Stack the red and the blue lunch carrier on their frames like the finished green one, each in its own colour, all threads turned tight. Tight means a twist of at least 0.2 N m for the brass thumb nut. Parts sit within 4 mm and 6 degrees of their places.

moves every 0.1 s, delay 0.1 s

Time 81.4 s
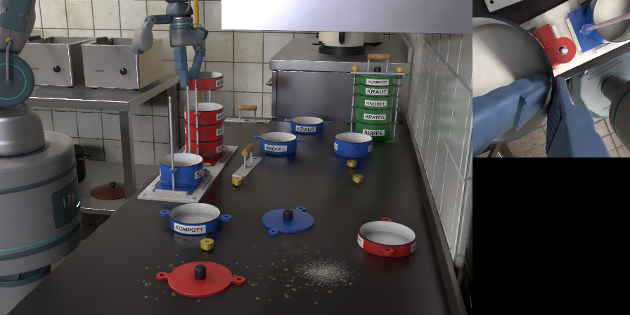C518 R467569620506599490418499442004e391455587

R499507499
R499517499
R499524499
R499524500
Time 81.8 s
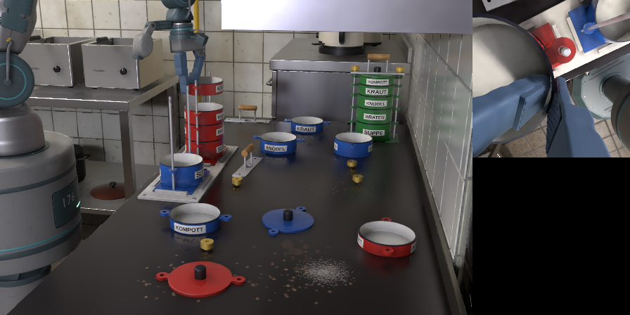C518 R467574620507599490418500442004e393456588

R499521499
R500516500
R499508500500500500500
R499505500
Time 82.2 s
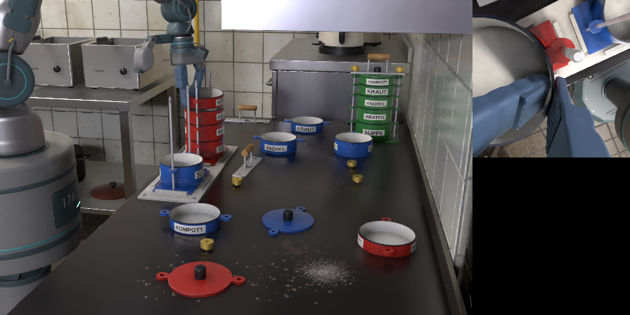C518 R466582620507599490418500442004e397458590

R499502500
hold
hold
R499497498497500499500
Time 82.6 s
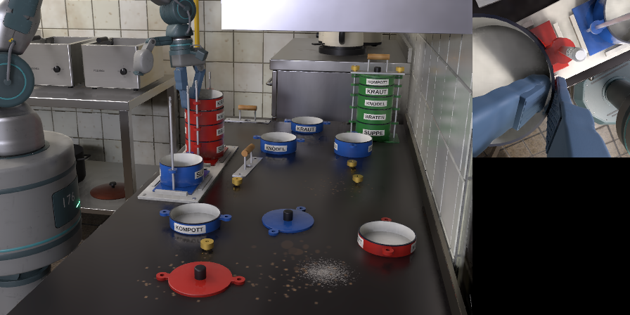C518 R467583620508599489418500442004e398458591

R500493497495500498500
R500493498496499498500
hold
R499497499500500499500
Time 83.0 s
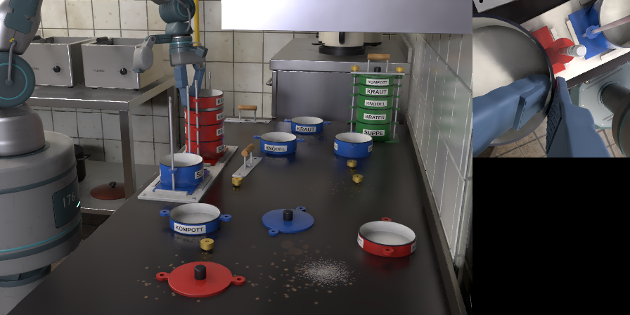C518 R467582619509598484419498441004e397458592

hold
hold
R499501499
R499503499
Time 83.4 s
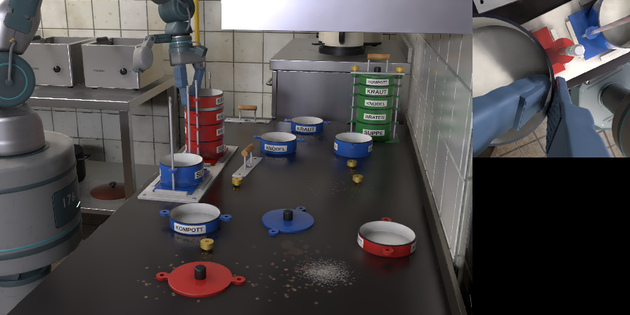C518 R467581619510598484419499442004e397458592

R499504499
R499502499
hold
R499499499
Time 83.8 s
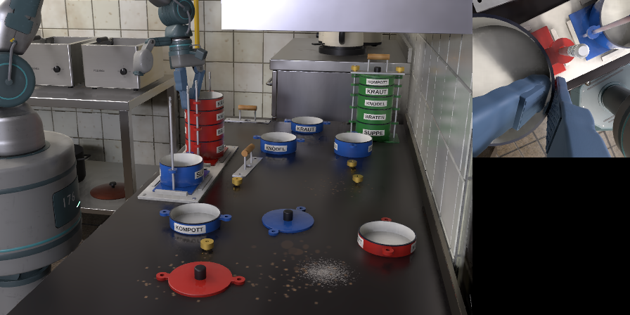C518 R467583619510598484419499441004e398459592

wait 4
R499499499
hold
hold
R499500499500500500512
hold
hold
hold
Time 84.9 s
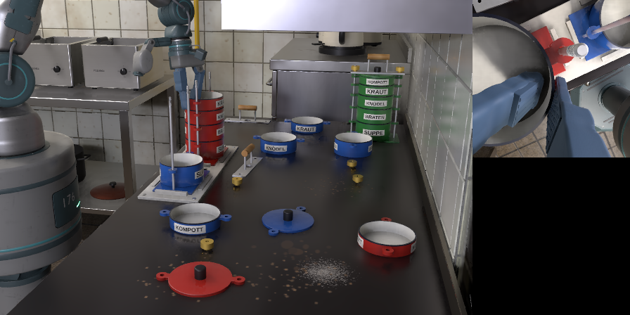C518 R467584619510598484419499441018e398459592

hold
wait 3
R497490498
R496481497500500500509
R497472498
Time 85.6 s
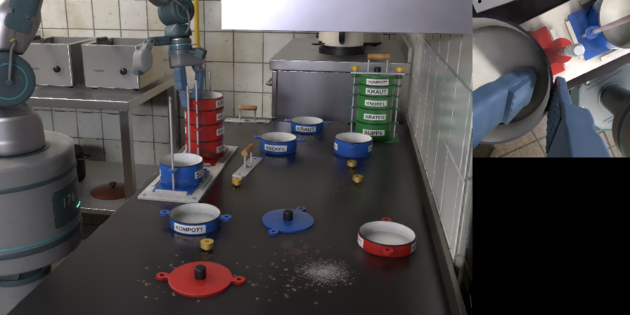C518 R466582619510598484419499441018e397458592

R502470501
R512473505499500499500
R522480507497500498500
R532489500495500497500
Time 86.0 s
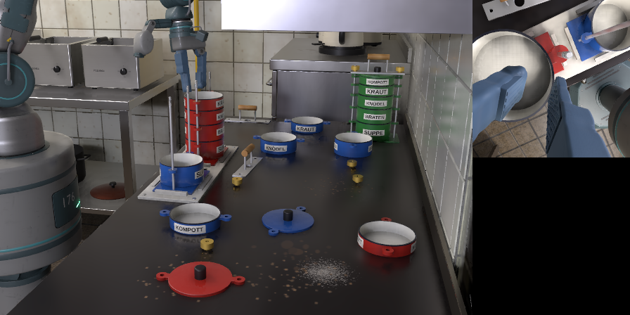C518 R469571620511598483419499441027e393456589

R537496487494500497500
R537502470494501497500
R534507458494501496500
R530511451493500496500
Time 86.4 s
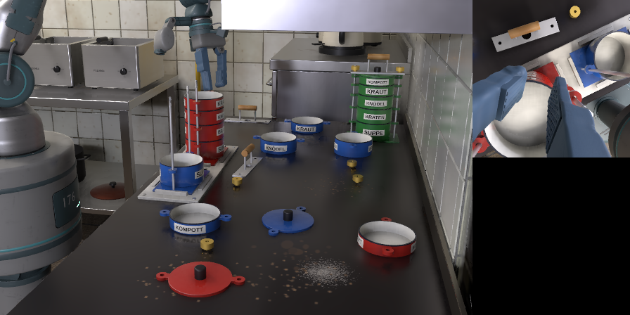C518 R484570613514596475418497442027e401460592

R526514449493500496500
R524516448493501496500
R522517448493501496500
R521519448493501496500
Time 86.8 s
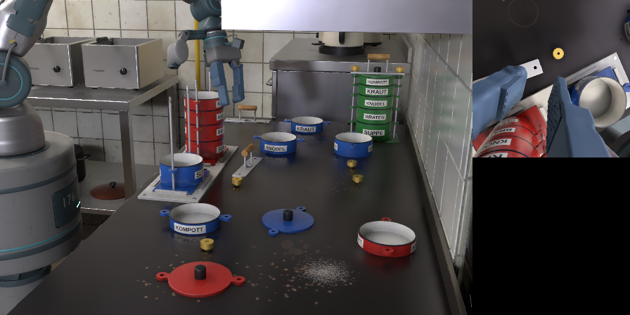C518 R495576592518593466418495443027e408462588

R521519448493500496500
R521519448493500496500
R520518448493501496500
R520519448494501496500
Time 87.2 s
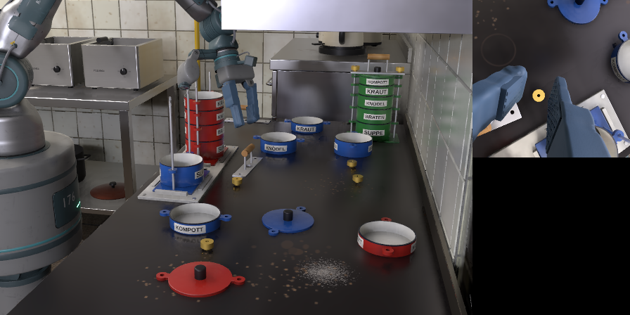C518 R504585571521588458417494444027e417466584

R520519448494501496500
R520519448493500497500
R519519449493500497500
R519519449493501496500
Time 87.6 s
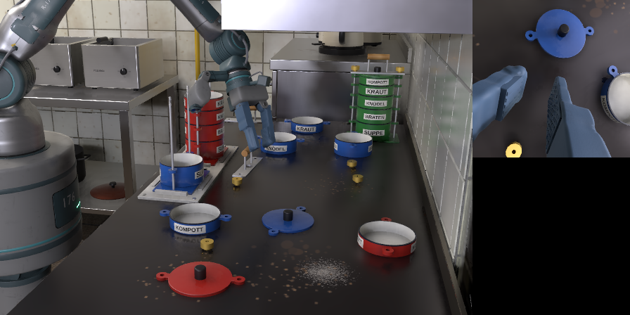C518 R512593550524583450417492446027e426472578

R520519448494501496500
R520519448494500497500
R520519449494500497500
R520518449493501497500
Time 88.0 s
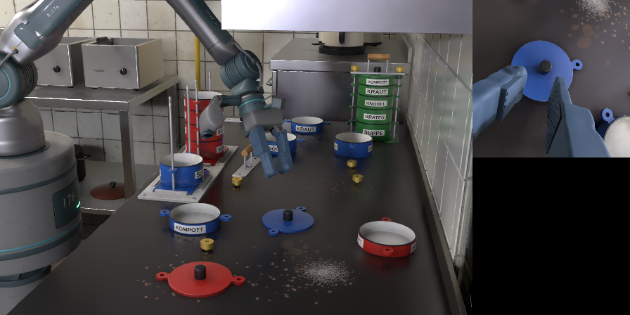C518 R521601529527578444416490447027e436481570

R521518449494501497500
R521517449494501497500
R521516449494500497500
R522515450495500497500
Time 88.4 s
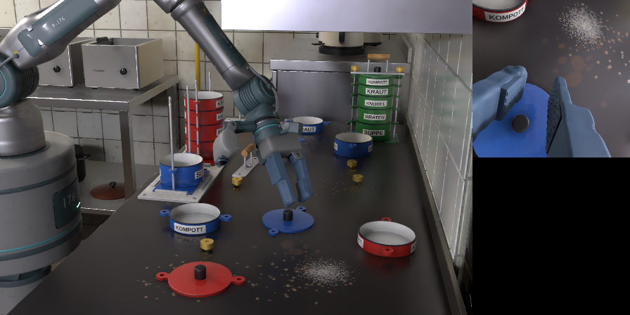C518 R529609508528572437415489449027e445492560

R523514450496501498500
R525512450
R527509451498501500500
R529504454501502500500
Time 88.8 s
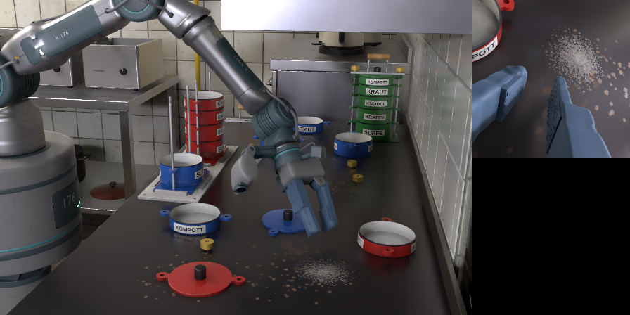C518 R539615487528569434414488451027e451505550

R530500459503502501500
R528495468505501502500
R525492480507500503500
R523488494510498502500
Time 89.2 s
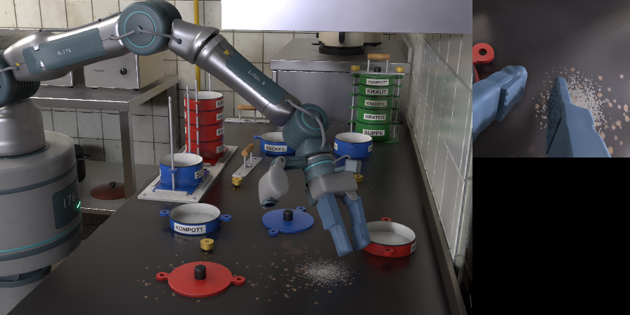C518 R550615471523574436413487453027e455521541

R521487506513497501500
R518490518514495501500
R514495525513494501500
R510498525511495500500
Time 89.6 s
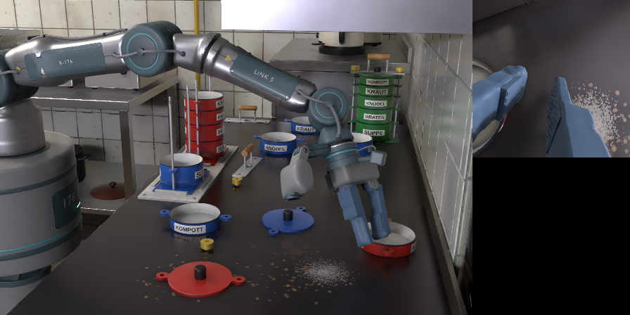C518 R559612474524584452415494447027e457531537

R505499519508497500500
R502499511504498500500
hold
hold
